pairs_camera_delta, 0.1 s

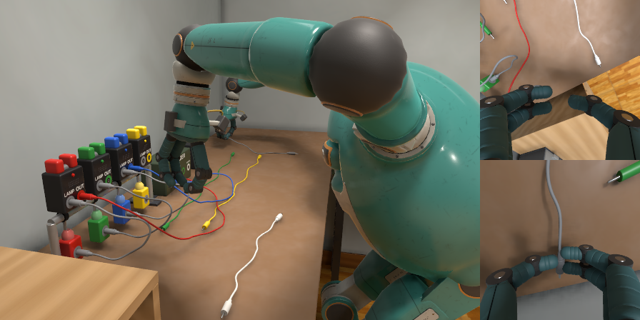R -62 -91 1608, -17 91 38, -53 24 -82, 3, tips 0 -11 129, 12 9 129, -12 10 131. L -99 51 645, -13 97 21, 64 24 -73, 19, tips 0 19 130, 12 -18 131, -12 -18 131. Base. Camera 414, 0 -96 -29

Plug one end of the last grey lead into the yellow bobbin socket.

R: position x=+9 y=-26 z=-46 rotation rx=-0.5 ry=-7.4 rz=-3.2 grip=-3 thumb thumb_x=+0 thumb_y=+15 thumb_z=-10 index index_x=+0 index_y=-11 index_z=-6 middle middle_x=+0 middle_y=-15 middle_z=-9 | L: position x=+0 y=+0 z=+0 thumb thumb_x=+0 thumb_y=+0 thumb_z=+0 index index_x=+0 index_y=+0 index_z=+0 middle middle_x=+0 middle_y=+0 middle_z=+0 | base forward=+0 left=+0 turn_left=+0.0
